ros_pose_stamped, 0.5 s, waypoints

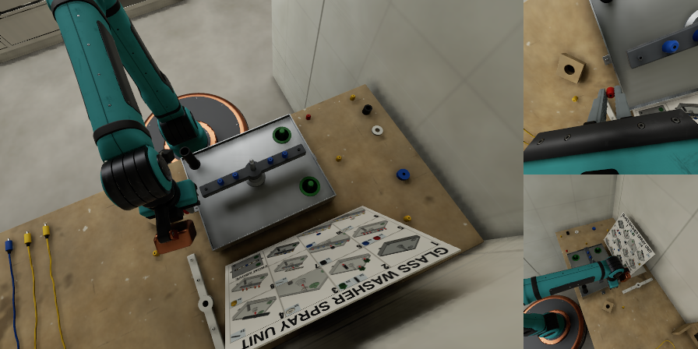R 531 50 127, 0 -1 -100, 2 100 -1, 15. Camera 725 220 712, -36 6 -93, 29 95 -6
pose: {position: {x: 0.5314, y: 0.0501, z: 0.1274}, orientation: {x: 0.009, y: 1.000, z: -0.004, w: 0.001}}
gripper: {position: 0.0150}

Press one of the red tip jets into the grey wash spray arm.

pose: {position: {x: 0.4877, y: 0.1054, z: 0.1414}, orientation: {x: 0.009, y: 1.000, z: -0.001, w: 0.002}}
gripper: {position: 0.0000}
